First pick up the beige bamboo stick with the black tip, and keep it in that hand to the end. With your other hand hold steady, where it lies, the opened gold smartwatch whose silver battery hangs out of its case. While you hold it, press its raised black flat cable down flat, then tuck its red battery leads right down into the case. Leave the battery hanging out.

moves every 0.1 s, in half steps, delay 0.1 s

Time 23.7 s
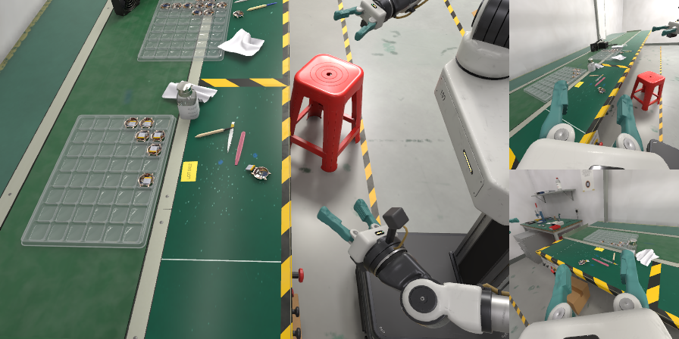C550 R553643489415507447447482583072e656588502 L533646353451507587582539543072e628610291

hold
R500504500 L500504500
R500518500e500518500 L500518500e500518500
R500536500e500536500 L500536500e500536500
R500548500e500550500 L500548500e500550500
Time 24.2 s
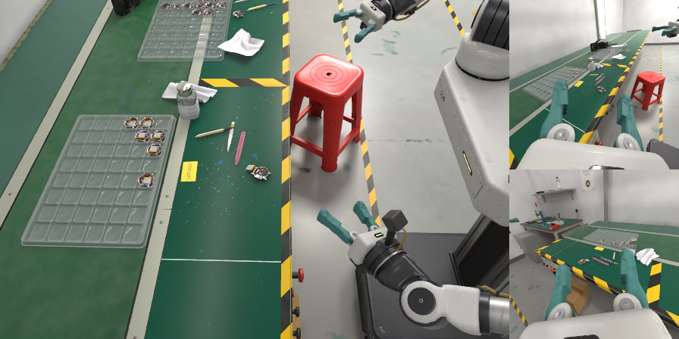C550 R553645489415507447447483583072e656590503 L533648353451507587582539543072e628612290

R500554500e500554504 L500554500e500552500
R502552500e498552504 L500552500e498550500
R502544500e500544500 L500544500e500544500
R500536500e500538496 L502536500e502538500
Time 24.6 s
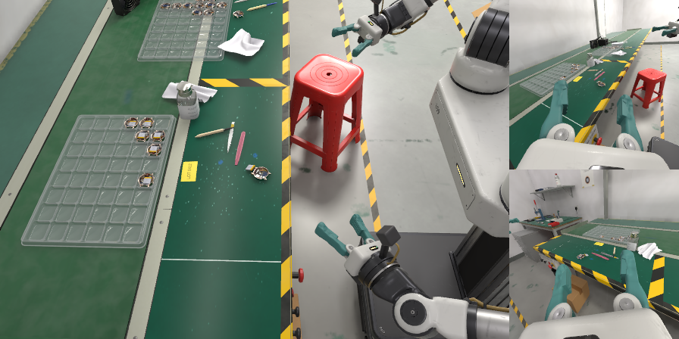C550 R553656489415507447447483583072e656600503 L533659353451507587582539543072e628622290

R500524500e502528494 L502524500e504530502
hold
hold
hold
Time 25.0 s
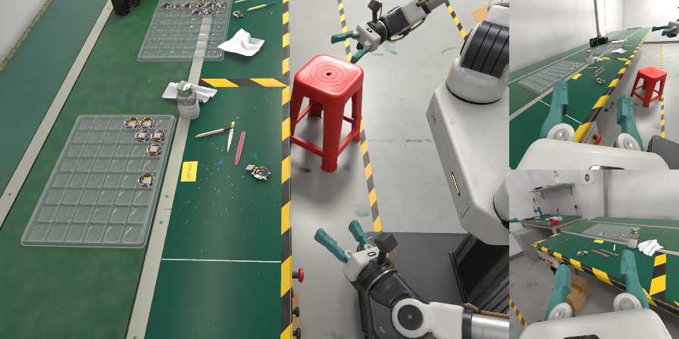C550 R553660489415507447447482583072e656606502 L533663353451507587582539543072e628628291

hold
hold
R473510492500502496460
R447520484500504494460
R420530478499506490460
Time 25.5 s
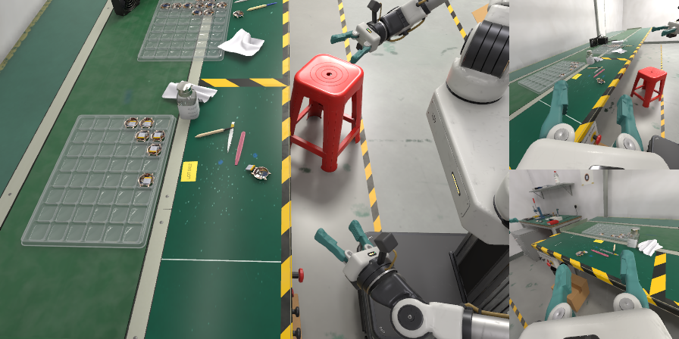C550 R552661489415508448447483583072e655606503 L533663353451507587582539543072e628628291

R410534475501510488500
R402538471501512486468
R404538471501512486500
R404536471501510486500
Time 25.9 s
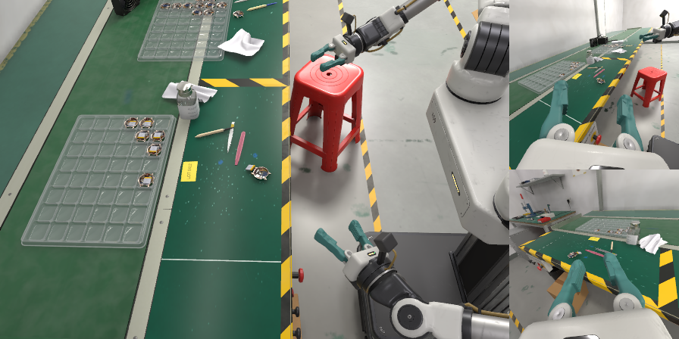C550 R534667484414514452450487586028e643616511 L533663353451507587582539543072e628628291

R404536471501510486500
R402536471501510486500
R404538471501512486500
R404536471501512488500
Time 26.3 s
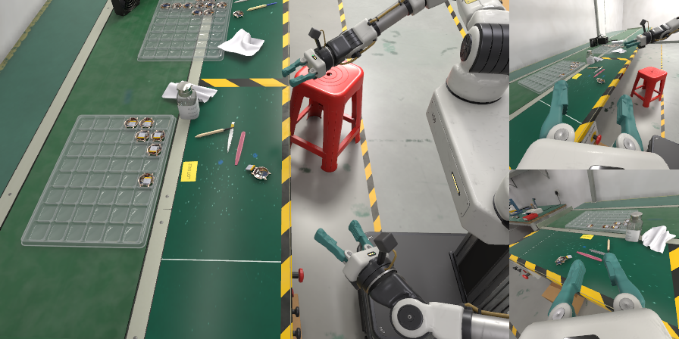C550 R514675478413522457454491588028e628628515 L533663353451507587582539543072e628628291

R404536473501510488500
R404536473501510486500
R404536473501510486500
R406536473501512488500
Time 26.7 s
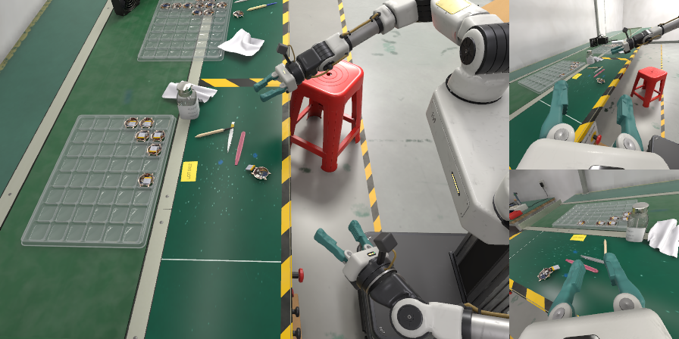C550 R494683472412530462459495591028e611642513 L533663353451507587582539543072e628628291

R406536473501512488500
R406540475501512488500
R408544475501510488500
R418550474501508488500
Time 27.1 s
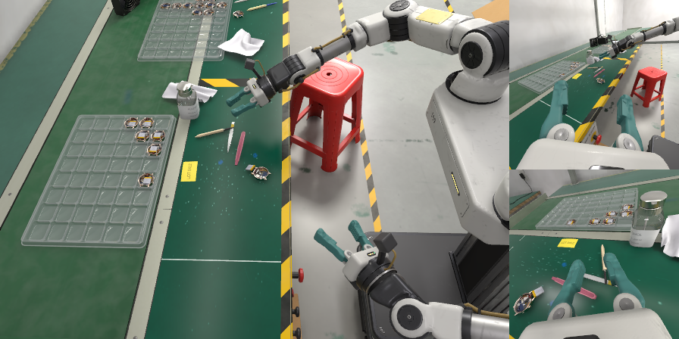C550 R474691466413538468465498594028e592649503 L533663353451507587582539543072e628628291

R430554477501506490500
R447538488502506496500
R462516499
R482506501
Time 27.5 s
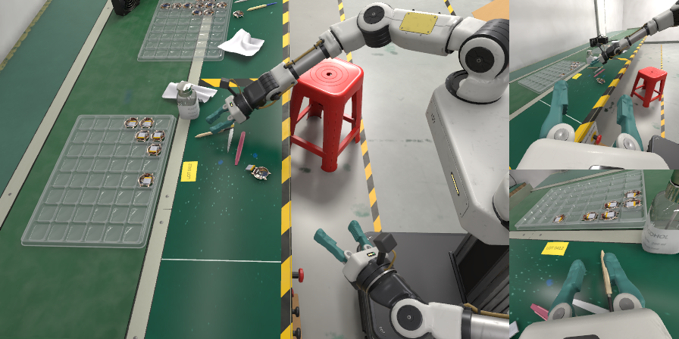C550 R460701461415543472468500595028e573642488 L533663353451507587582539543072e629628291

R494500502500502500500
R500498502
hold
hold
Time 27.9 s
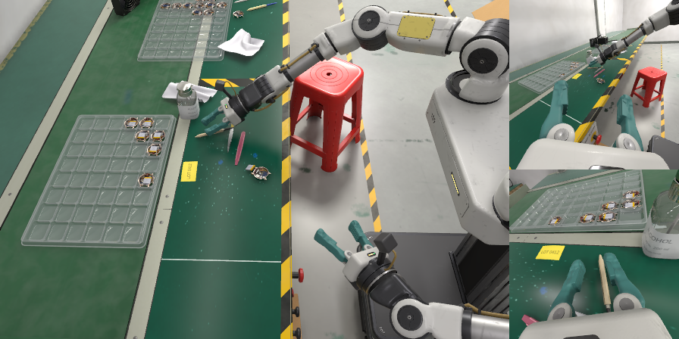C550 R458702462414543473470500595028e570641483 L533663353451507587582539543072e629628291

hold
hold
R504494502
hold
hold
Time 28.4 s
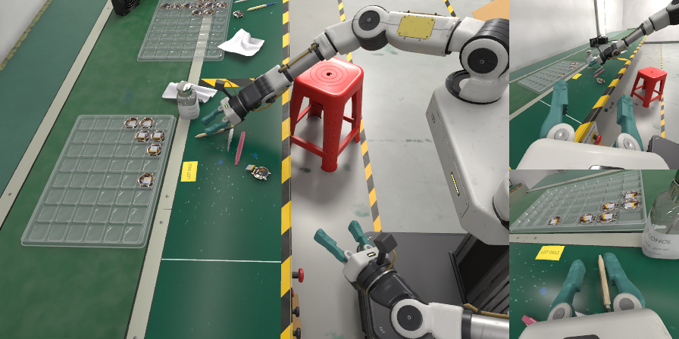C550 R458702462414544473470500595028e570641484 L533663353451507587582539543072e629628291

hold
hold
R500502500
R498506500
R498508502500502500500
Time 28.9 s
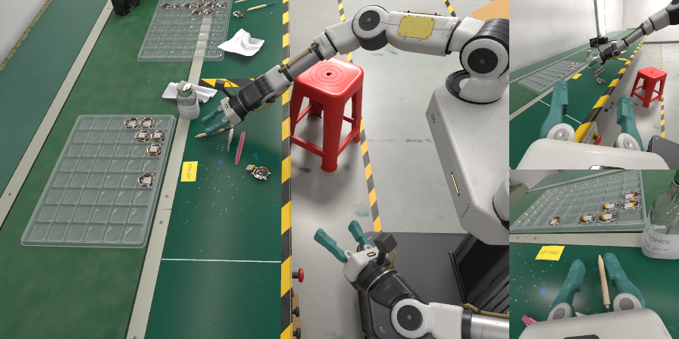C550 R457702462414543473470500595028e570641484 L533663353451507587582539543072e628628291

R498508502
R498506502
R498506502
R498508502500502500500
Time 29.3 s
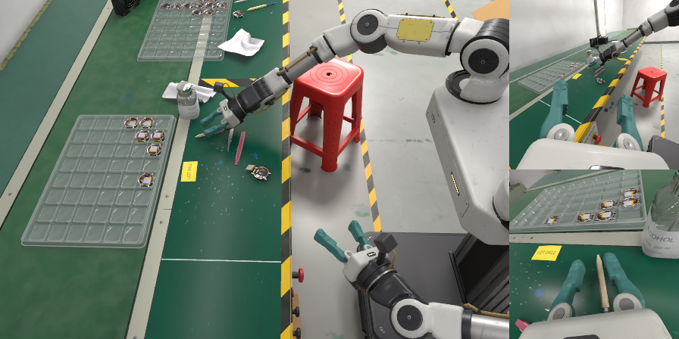C550 R457704462414544473471500596028e569642482 L533663353451507587582539543072e629628291

R498508502
R498508502
R498506502502502500500
R500506502
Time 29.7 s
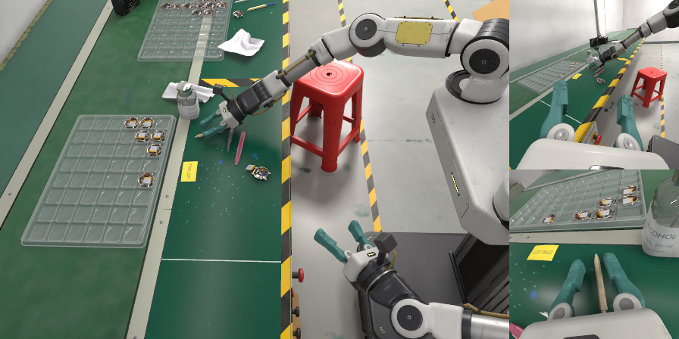C550 R456706462414544474471500596028e568643479 L533663353451507587582539543072e629628291

R502506500
R502506502
R502506500
R502506500
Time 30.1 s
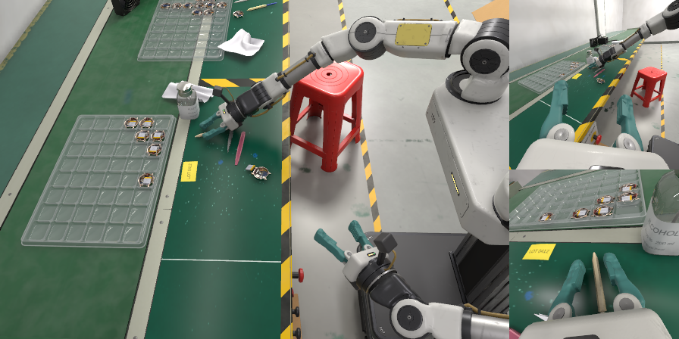C550 R455708463414544475472499596028e568645479 L533663353451507587582539543072e629628291

R502498500
hold
hold
hold
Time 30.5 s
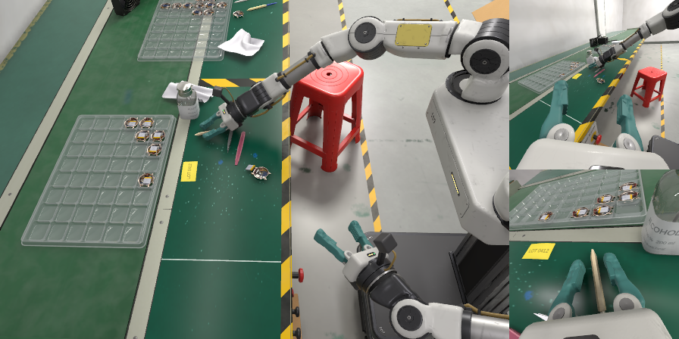C550 R455708462414544475472499596028e568645478 L533663353451507587582539543072e628628291

hold
hold
hold
hold
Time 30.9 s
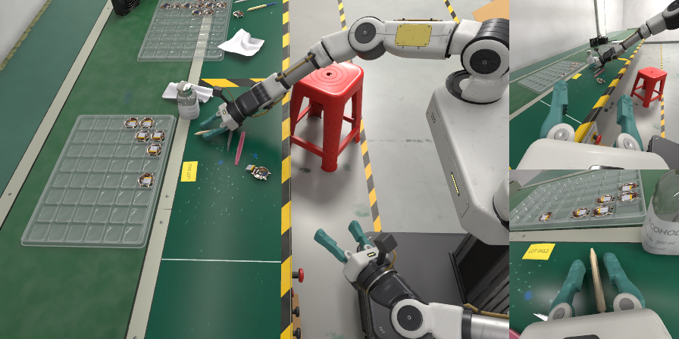C550 R455708463414544475472499596028e568645478 L533663353451507587582539543072e629628291

hold
hold
hold
R504500500
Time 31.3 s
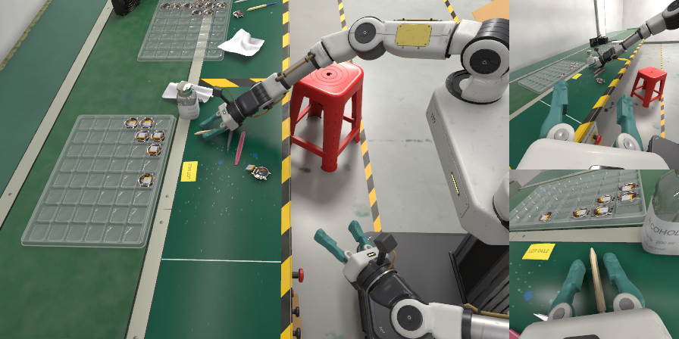C550 R455708463414544475472499596028e568645478 L533663353451507587582539543072e628628291

R504502500
R502502500
R502502500
R502502500
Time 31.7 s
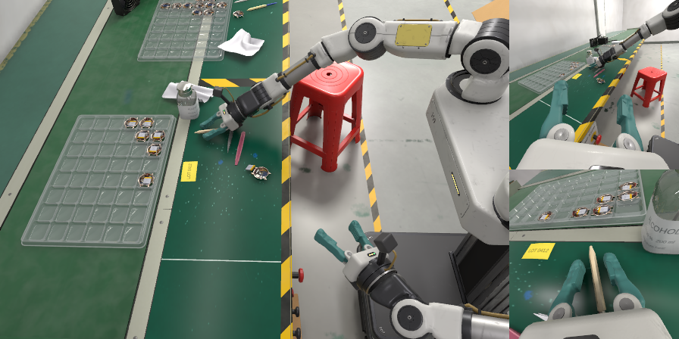C550 R456708463414544475472499596028e568645478 L533663353451507587582539543072e628628291

R502502500498500500500
hold
R500502500498500502472
hold
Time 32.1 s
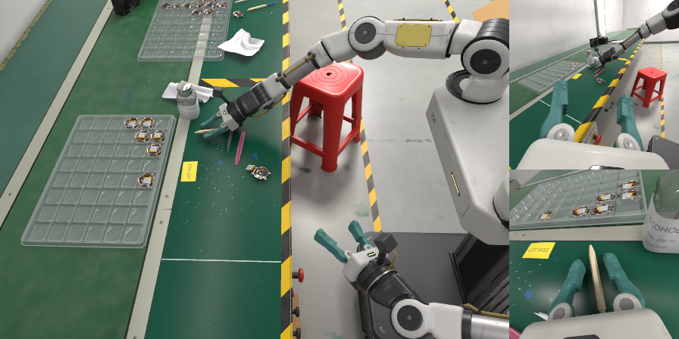C550 R456708462414545475472500596028e567644478 L533663353451507587582539543072e628628291

hold
R500500500500500502500
hold
hold
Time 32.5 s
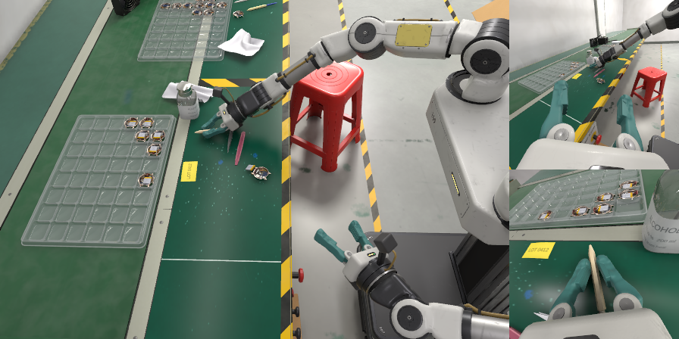C550 R456708462414545475472500596008e567644478 L533663353451507587582539543072e628628291

hold
hold
R517486507502500494500 L502498502500500500488
R537474515503500486500
R570480527505500482500
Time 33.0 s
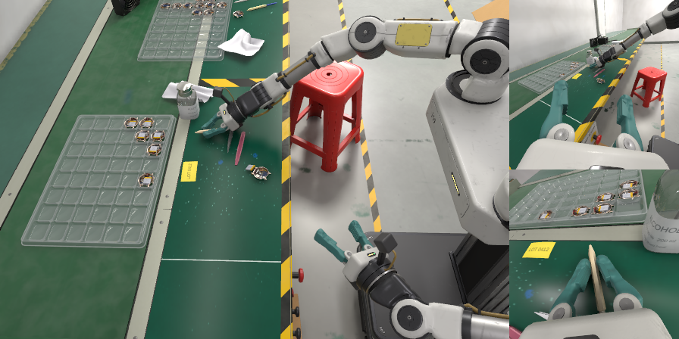C550 R456708463415546475472500596008e568643479 L533663353451507587582539543072e628628291

R599492533505498482500
R613494536503496484500 L502498502
R615494534503496484500
R613498532505496482500
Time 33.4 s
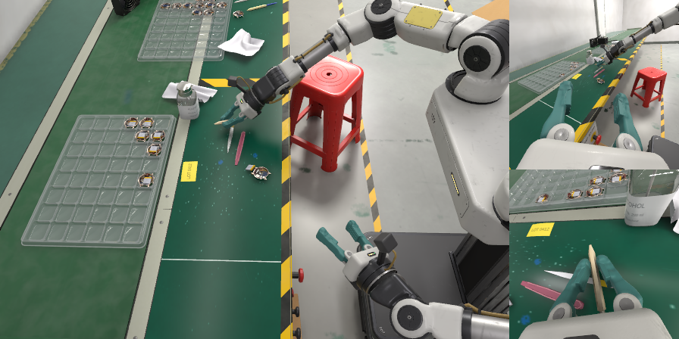C550 R473705470421557477472500596008e582640498 L533663353451507587582539543060e629628291

R611502534505496482500
R603508531506496477500
R590516527508498471500 L502498500
R570520523509500465500e489420483
